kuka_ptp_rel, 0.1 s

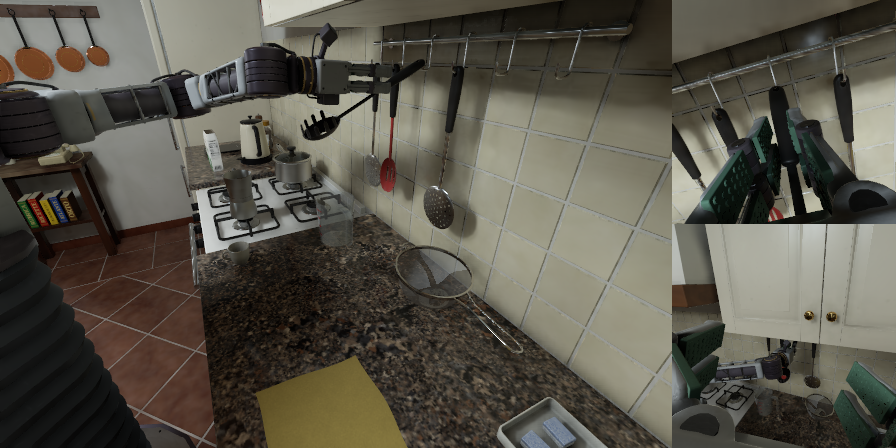R joints 83 15 -26 123 -111 74 51, 371 80 735, 39 92 -7, 86 -39 -31, 112. L joints 90 84 -80 114 12 -76 -99, 633 602 481, 70 70 -9, 71 -71 3, 18. Torso joints 469. Camera 801 -90 535, -32 81 -48, 94 35 -3

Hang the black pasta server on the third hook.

L: PTP_REL {A1 -1.43, A2 0.12, A3 -1.00, A4 -0.02, A5 -4.54, A6 0.47, A7 2.89}
L: GRIP(0.0)
